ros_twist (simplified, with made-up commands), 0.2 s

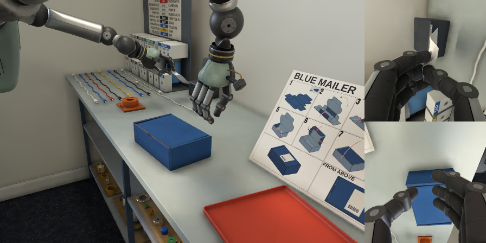R 550 -170 984, -2 17 -99, -99 -11 0, 20, tips 0 -20 145, 23 18 146, 0 18 147, -23 18 147. L 717 438 965, 86 2 -50, -50 0 -86, 0, tips 0 5 142, 23 -2 144, 0 -8 146, -23 0 144. Base. Camera 142 -783 1265, 43 82 -39, 89 -46 0

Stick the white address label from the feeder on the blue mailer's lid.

right_twist: {linear: {x: 0.000, y: 0.000, z: 0.000}, angular: {x: 0.00, y: 0.00, z: 0.00}}
right_gripper: {position: 0.020}
right_thumb: {thumb_x: 0.000, thumb_y: 0.000, thumb_z: 0.000}
right_index: {index_x: 0.000, index_y: 0.000, index_z: 0.000}
right_middle: {middle_x: 0.000, middle_y: 0.000, middle_z: 0.000}
right_ring: {ring_x: 0.000, ring_y: 0.000, ring_z: 0.000}
left_twist: {linear: {x: -0.003, y: 0.000, z: 0.002}, angular: {x: 0.00, y: 0.00, z: 0.00}}
left_gripper: {position: 0.000}
left_thumb: {thumb_x: 0.000, thumb_y: 0.000, thumb_z: 0.000}
left_index: {index_x: 0.000, index_y: 0.000, index_z: 0.000}
left_middle: {middle_x: 0.000, middle_y: 0.000, middle_z: 0.000}
left_ring: {ring_x: 0.000, ring_y: 0.000, ring_z: 0.000}
cmd_vel: {linear: {x: 0.000, y: 0.000}, angular: {z: 0.00}}
